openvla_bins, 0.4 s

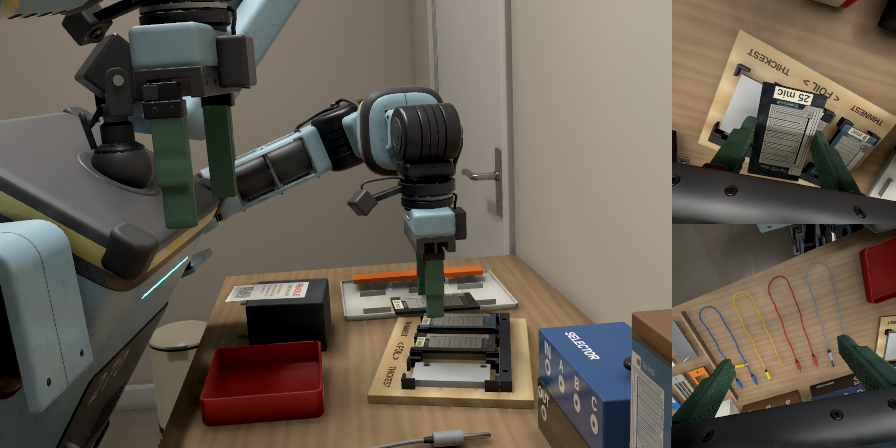R -98 -22 545, 7 98 20, 9 -21 97, 110. L 119 94 917, 6 98 21, -4 -21 98, 58. Base. Camera 385, -7 -98 -20

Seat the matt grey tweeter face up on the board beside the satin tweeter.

128 128 128 128 128 128 255 138 163 98 131 172 138 126 128 128 128
